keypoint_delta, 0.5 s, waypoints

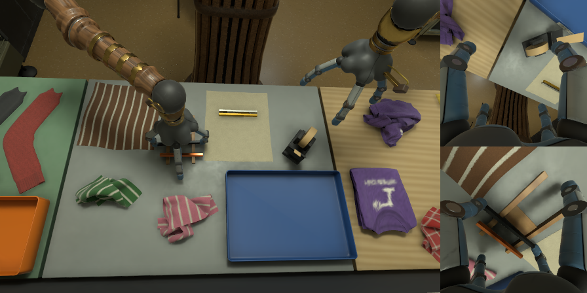R -90 773 324, 0 100 0, 100 0 8, 144, tips 0 -86 179, 126 0 173, 0 78 179, -125 0 173. L 409 581 432, -1 100 0, -25 0 -97, 195, tips 0 110 179, 110 0 179, 0 -110 179, -110 0 179. Base. Camera 800, 6 93 37, 100 -7 0

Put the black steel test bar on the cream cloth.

R514477510515500504486500496t500513500i493500503m500482499r505500502 L500500500 B500500500
